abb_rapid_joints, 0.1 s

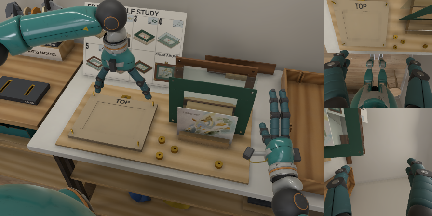R joints -8 63 26 126 -1 -6 68, 501 -407 1077, 96 23 15, -15 -2 99, 126, tips 0 -75 146, 12 74 147, -12 74 147. L joints 123 37 -74 78 -74 98 -21, 507 -5 1054, 0 0 -100, 0 -100 0, 126, tips 0 75 145, 12 -74 147, -12 -74 147. Torso joints 433. Base. Camera -58 -289 1636, 66 20 -73, 27 -96 -2
T_ROB_R: MoveAbsJ [-7.7,62.8,26.0,126.2,-1.5,-6.4,68.4], vmax, fine, tool0;
T_ROB_R: g_MoveTo 126.1;
T_ROB_R: Set_thumb [0.0,-74.9,145.6];
T_ROB_R: Set_index [11.5,73.7,146.7];
T_ROB_R: Set_middle [-11.5,73.7,146.7];
T_ROB_L: MoveAbsJ [122.8,36.9,-74.1,77.6,-74.3,97.6,-21.0], vmax, fine, tool0;
T_ROB_L: g_MoveTo 126.1;
T_ROB_L: Set_thumb [0.0,75.1,145.4];
T_ROB_L: Set_index [11.5,-74.1,146.5];
T_ROB_L: Set_middle [-11.5,-74.1,146.5];
Set_torso [432.6];
Set_base [0.0,0.0,0.0];

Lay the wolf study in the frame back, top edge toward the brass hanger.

T_ROB_R: MoveAbsJ [-4.0,60.0,19.4,127.4,6.7,-17.0,60.3], vmax, fine, tool0;
T_ROB_R: Set_index [11.5,73.6,146.8];
T_ROB_R: Set_middle [-11.5,73.6,146.8];
T_ROB_L: MoveAbsJ [122.9,36.9,-74.1,77.6,-74.3,97.6,-21.0], vmax, fine, tool0;
Set_base [-0.2,-0.1,0.0];
